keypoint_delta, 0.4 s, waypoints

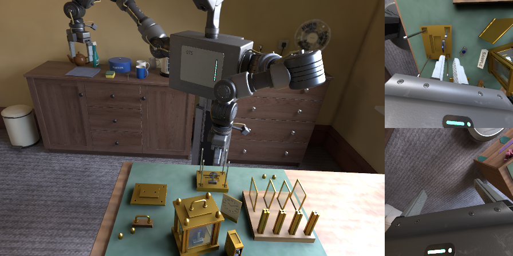R -519 358 1260, 0 100 0, 87 0 -49, 110. L 137 586 794, 0 100 0, -24 0 -97, 20. Base. Camera 765, 3 50 87, 100 -7 0

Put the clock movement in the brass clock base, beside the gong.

R500500500 L510450419429501481574499517 B500500500
